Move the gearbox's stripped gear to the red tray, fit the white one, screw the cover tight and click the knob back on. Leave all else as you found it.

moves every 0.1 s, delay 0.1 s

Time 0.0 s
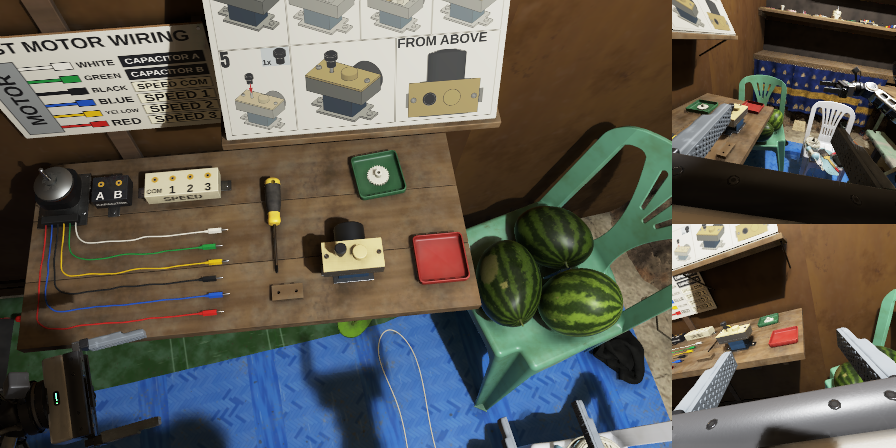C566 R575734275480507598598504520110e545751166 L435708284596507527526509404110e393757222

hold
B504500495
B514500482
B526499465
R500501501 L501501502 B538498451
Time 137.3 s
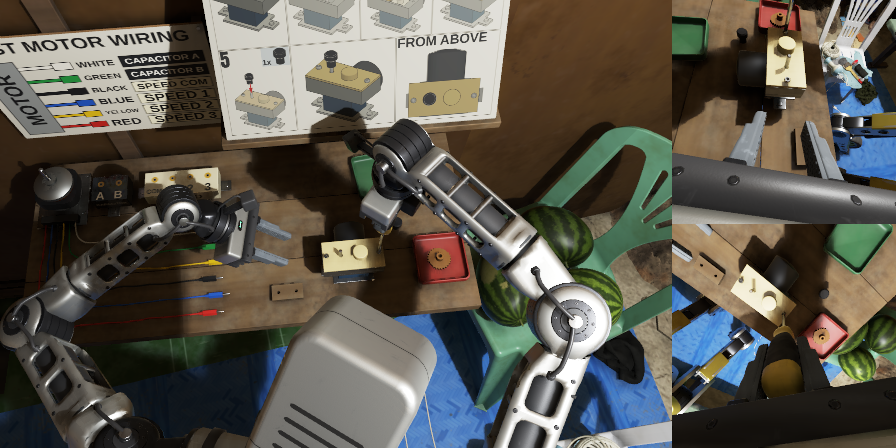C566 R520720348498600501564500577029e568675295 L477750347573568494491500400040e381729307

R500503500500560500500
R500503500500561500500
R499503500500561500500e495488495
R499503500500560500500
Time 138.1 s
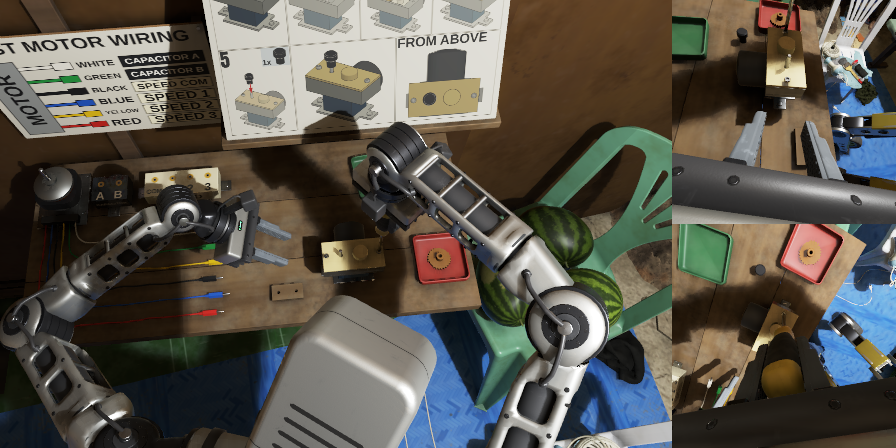C566 R519720348501600502561501421029e565667291 L477750347573568494491500400040e382729307

R500503501500536500500
hold
R500503500500503500500
hold
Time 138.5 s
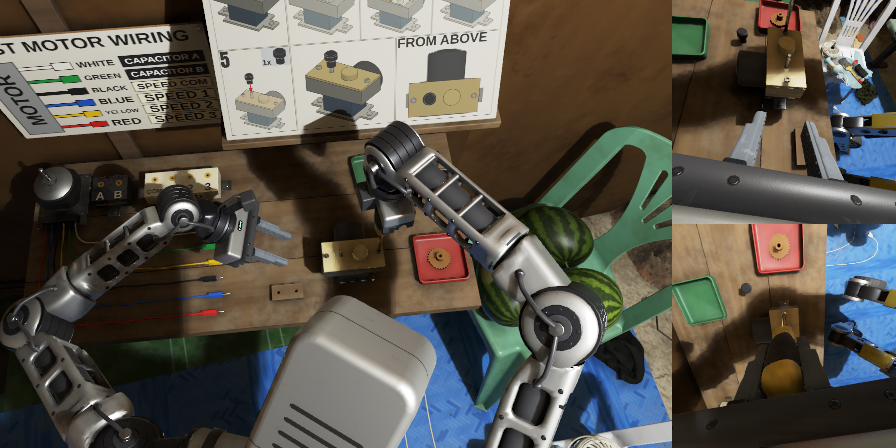C566 R519720348502600501523501403029e562664291 L477750347573568494491500400040e381729307

hold
R501499501
R501495501499496500500
R501494500500475500500e502500499
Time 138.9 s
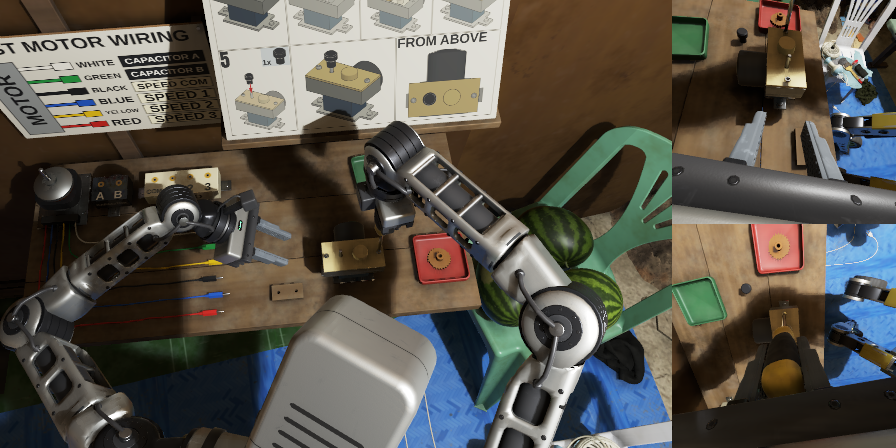C566 R519720348502600501523500403029e562664290 L477750347573568494491500400040e381729307

R500497499500453500500e506504500
R501499500500443500500
R501500500500441500500
R501500500500441501500
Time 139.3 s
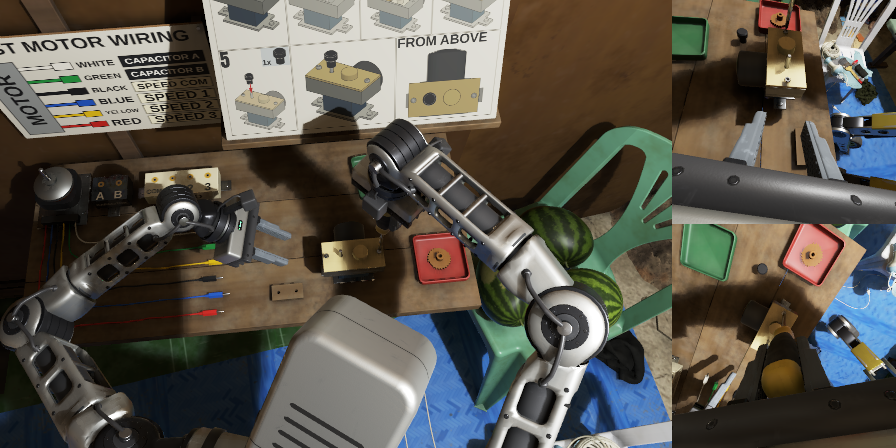C566 R519719348501600502580500440029e564666291 L477750347573568494491500400040e382729307

R501500501500441501500
R501500501500441500500
R501500501500441500500e503508503
R500500501500441500500
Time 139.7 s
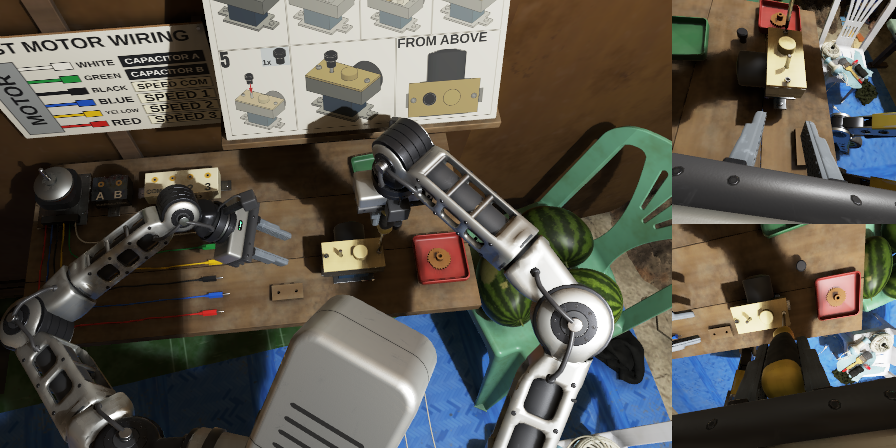C566 R520719348499600501597501525029e567672293 L477750347573568494491500400040e381729307

R500500501501441500500
R500500501501440500500
R500500501500440500500
R499500501499441500500
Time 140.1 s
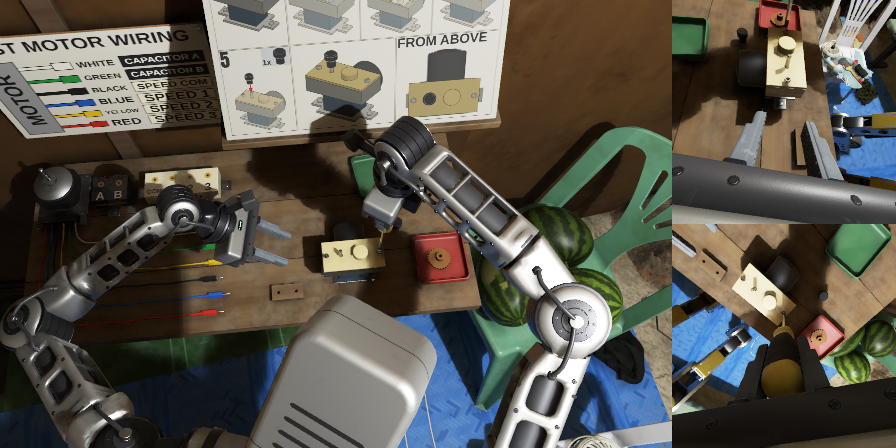C566 R520719348498600501541500591029e568675295 L477750347573568494491500400040e381729307

R499500501500441500500e497505503
R499500500500440500500
R499499500500440500500
R499500500500441500500
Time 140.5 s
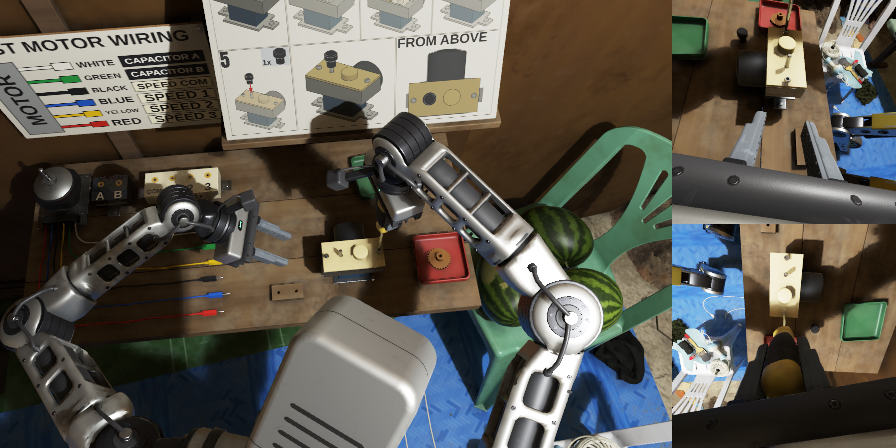C566 R519719349499600498454501589029e567678296 L477750347573568494491500400040e381729307

R499500500500441500500
R499500500500441500500
R499500499500441500500
R499500499500440500500e499501501
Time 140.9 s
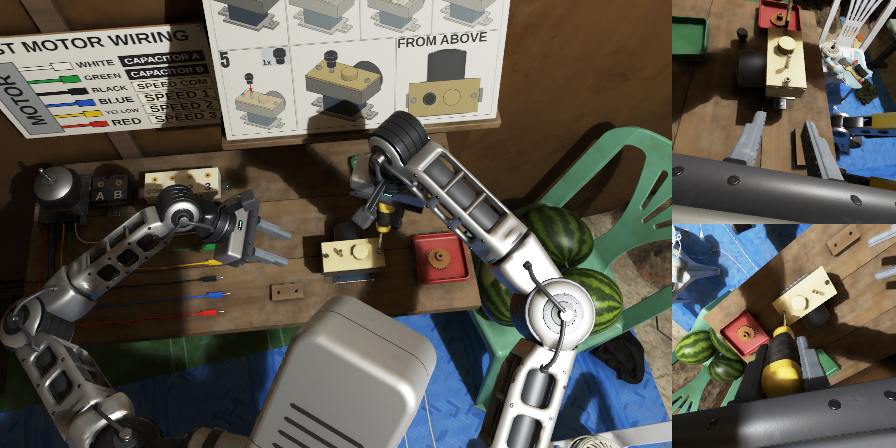C566 R519719349500600498402500520029e566681298 L477750347573568494491500400040e381729307

R499501499500444500500
R499504499500466500500
R500507500500492500500
R500505501500522500500
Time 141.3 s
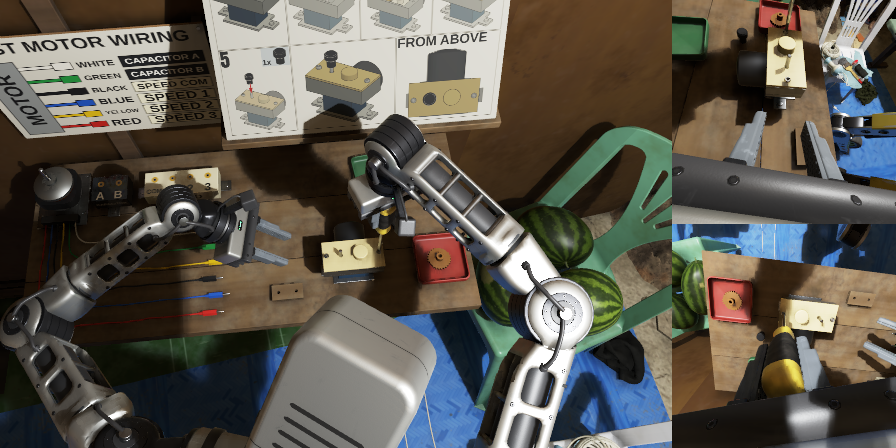C566 R519720348501600499409501458029e566683299 L477750347573568494491500400040e382729307

R500504501500546500500
R501504501500557500500
R501503501500559500500
R501503501500559500500
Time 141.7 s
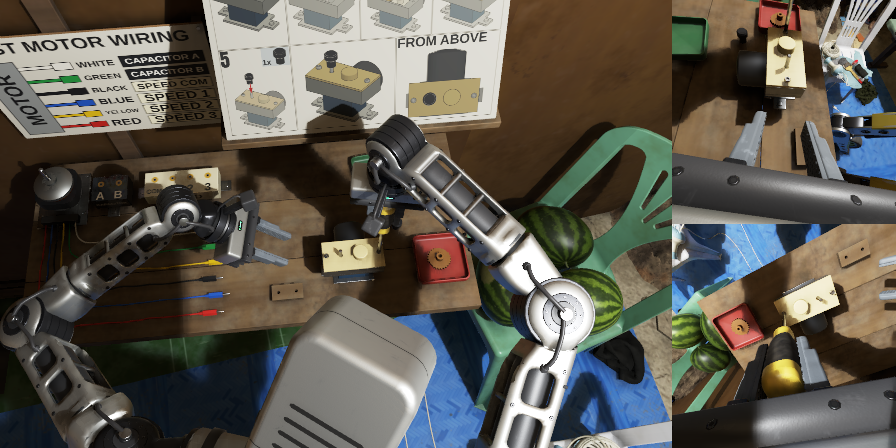C566 R519720349500600498403501523029e566682298 L477750347573568494491500400040e382729307

R501503500500559500500
R502503500500559500500e504493496
R502503500500559501500
R501503500500560500500
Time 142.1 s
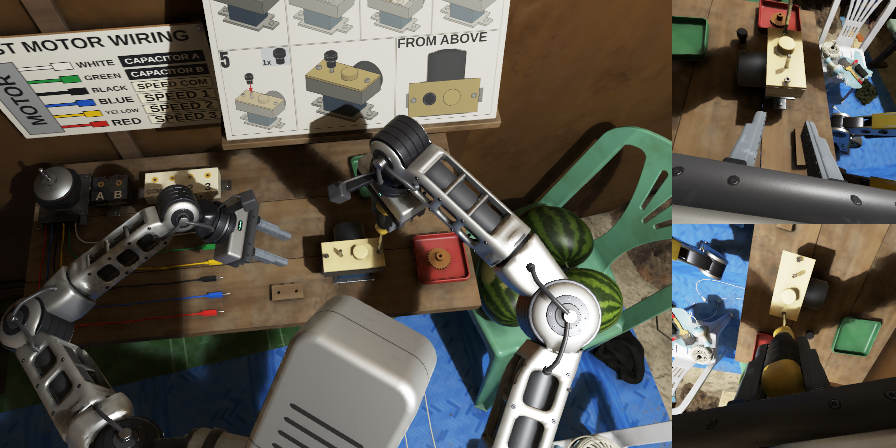C566 R519720349499600499455501589029e567680297 L477750347573568494491500400040e381729307

R501503500500560500500
R501503499500559500500
R501503499500559500500e502492495
R500503499500559500500
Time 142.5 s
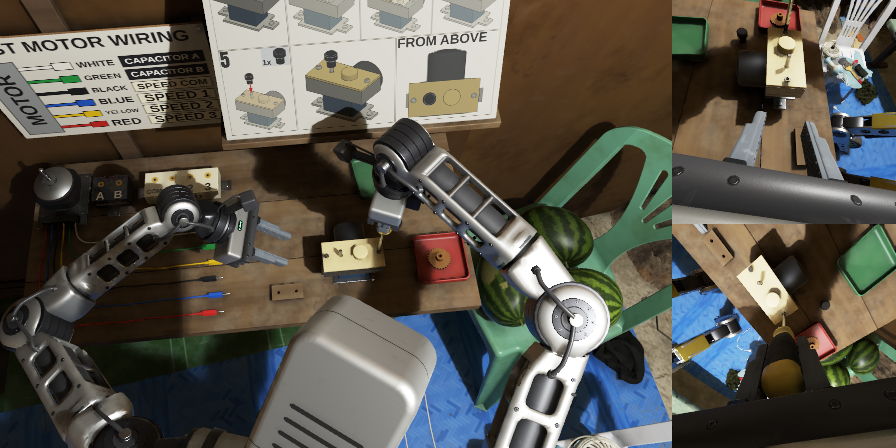C566 R520720348498600501541500591029e569677296 L477750347573568494491500400040e381728307

R500503500499555500500
R500503500499535500500
R500503500500513500500
hold
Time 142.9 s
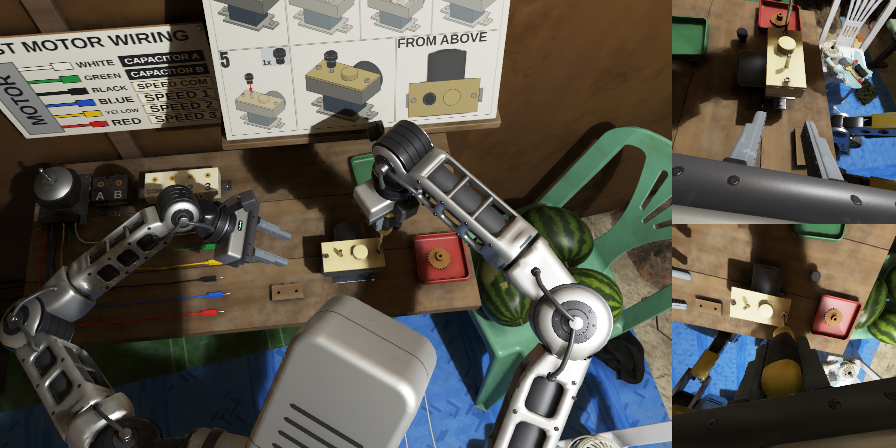C566 R520720348499600501587501550029e568674294 L477750347573568494491500400040e381729307

hold
R500503500500511500500
R500503500500521500500
R500503500500524500500
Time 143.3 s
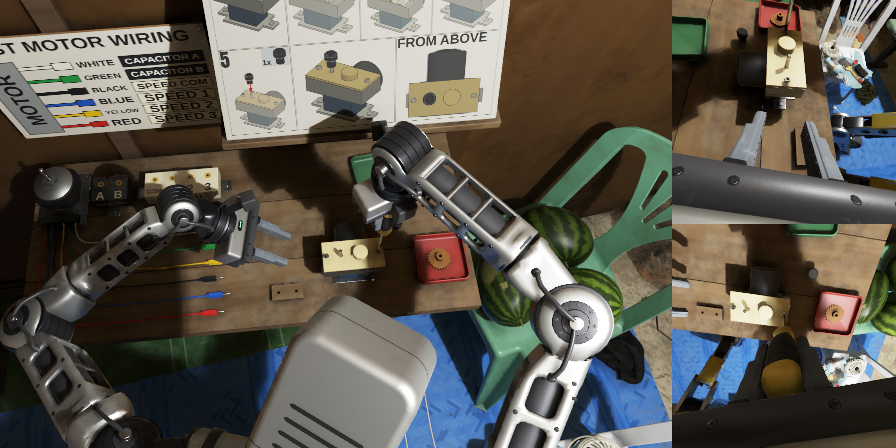C566 R520720348499600502592500540029e568674294 L477750347573568494491500400040e381729307

R500503500500525500500
R500503500500525500500e499494497
R500503500500525500500
R500503500500526500500
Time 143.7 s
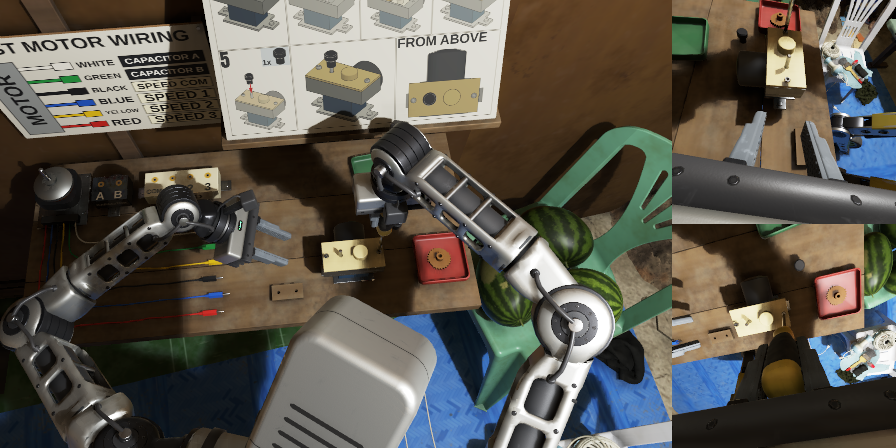C566 R519720348499600502600501505029e568672293 L477750347573568494491500400040e382729307

R500503500500526500500
R500503500499525500500
R500503500499526500500
R500503500500526500500
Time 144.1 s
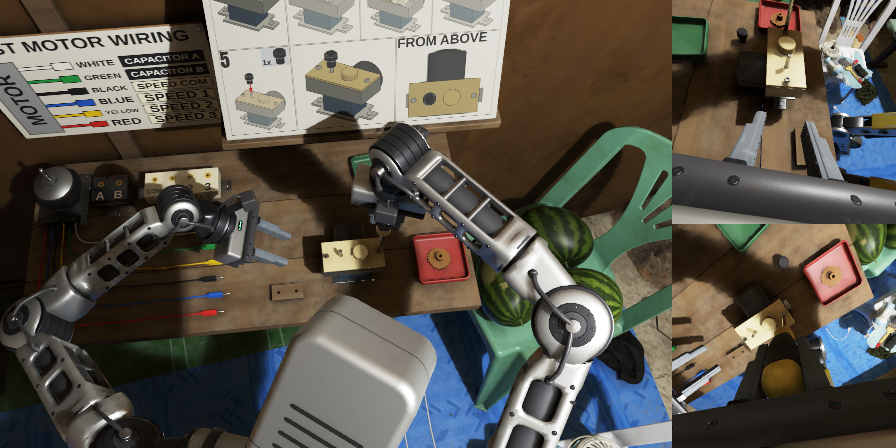C566 R519720348500600502595501470029e567670292 L477750347573568494491500400040e381729307

R500503500500525500500
R500503500500520500500
R500503501499514500500
R500503501499511500500
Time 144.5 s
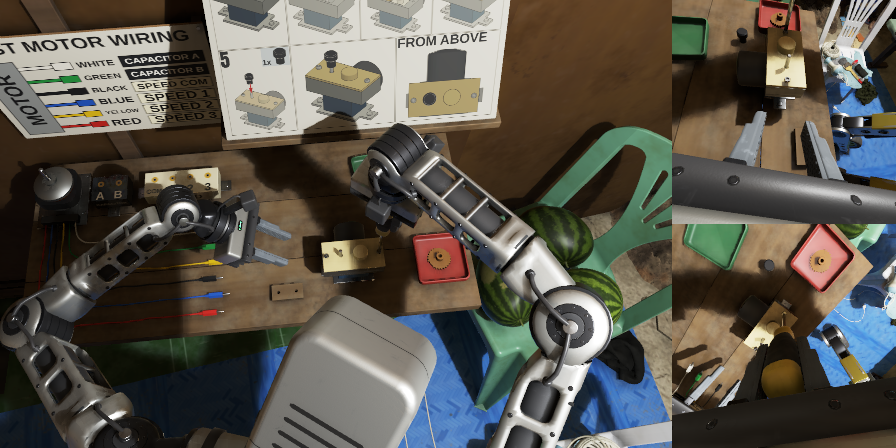C566 R519720348501600502583501444029e566669292 L477750347573568494491500400040e381729307

R500503500500511501500
R500503500500511501500
R500503500500512500500
R500503500500517500500
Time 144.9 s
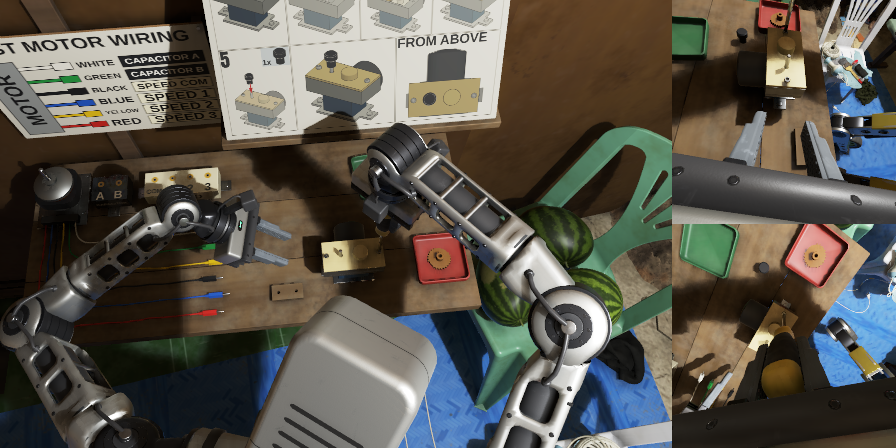C566 R519720348501600502575501433029e566668292 L477750347573568494491500400040e382729307

R500503500500523500500
R500503501499526501500
R500503501499527501500e495494498
R500503500500528500500
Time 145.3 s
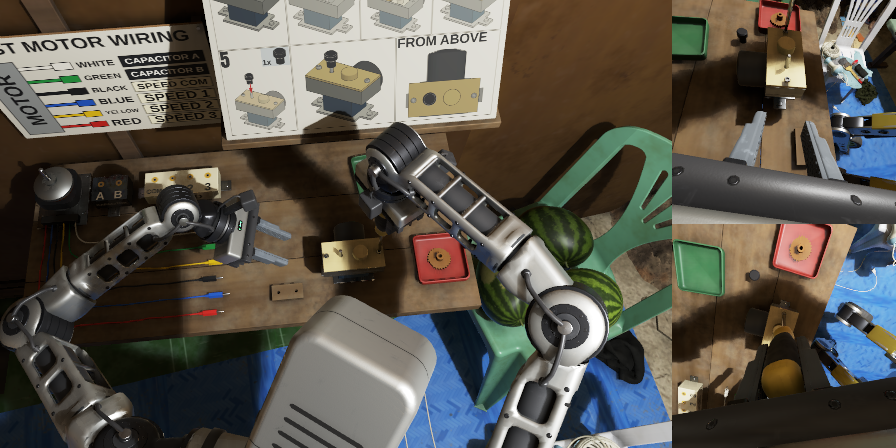C566 R519720348501600502552501415029e565667291 L477750347573568494491500400040e381729307

R500503500500527500500
R500503501500521500500
R500503501499515500500
R500503501500513500500
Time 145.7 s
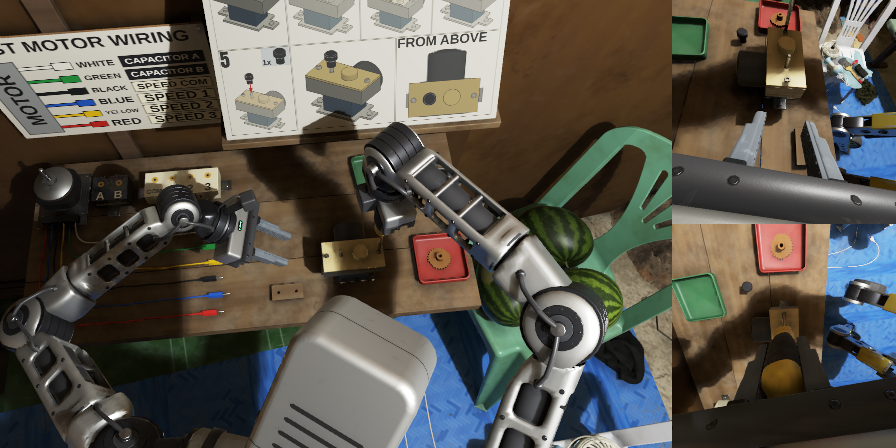C566 R519720348502600501525501403029e563664290 L477750347573568494491500400040e381729307

R500503500500512501500
R501503500500512501500
R500503501500512500500
R500503501499512500500
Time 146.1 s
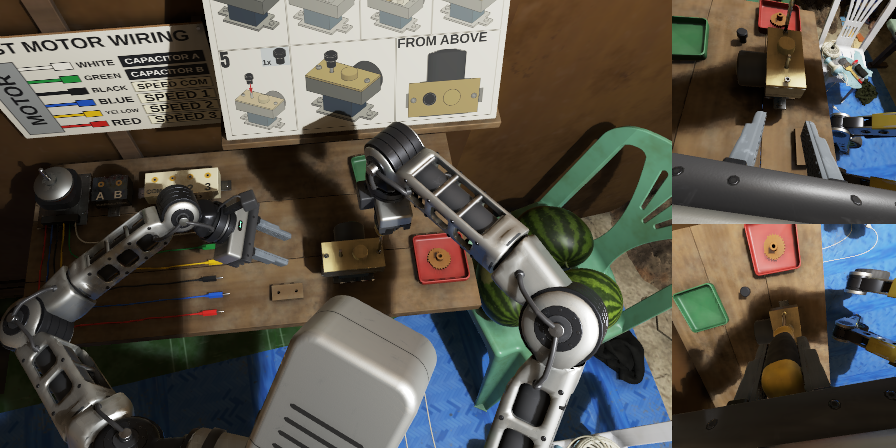C566 R519720348502600501513501401029e562664290 L477750347573568494491500400040e381729307

R500503501499512500500
R501503500500513501500
R501503500500513501500
R501503500500512500500
